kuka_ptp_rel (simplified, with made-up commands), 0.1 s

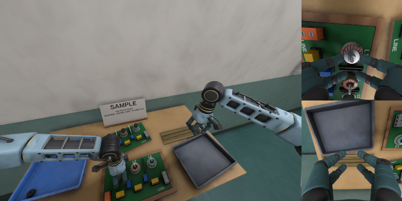R joints 72 72 -64 117 90 -100 -52, 415 -305 176, 0 0 -100, -10 100 0, 24, tips 19 -20 131, 19 20 131, -19 20 131, -19 -21 131. L joints 94 34 -116 120 -100 68 97, 356 88 27, 0 0 -100, 99 16 0, 28, tips 18 23 108, 19 -22 108, -19 -16 106, -19 16 106. Torso joints 654. Base. Camera 139 -18 590, 80 -15 -58, -19 -98 0

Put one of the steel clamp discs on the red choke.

L: GRIP(31.9)
